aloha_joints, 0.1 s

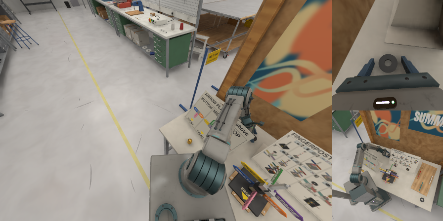R joints 35 75 -24 79 139 -37 127, 319 -559 18, -50 -52 -69, -73 68 1, 78. Torso joints 590. Base. Camera -2 146 833, 60 -3 -80, -6 -100 0
[0.609, 1.313, -0.415, 1.374, 2.419, -0.639, 2.213, 0.71, 0.590, 0.000, 0.000, 0.000]

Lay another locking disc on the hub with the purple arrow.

[0.609, 1.316, -0.417, 1.374, 2.418, -0.635, 2.217, 0.71, 0.590, 0.000, 0.000, 0.000]
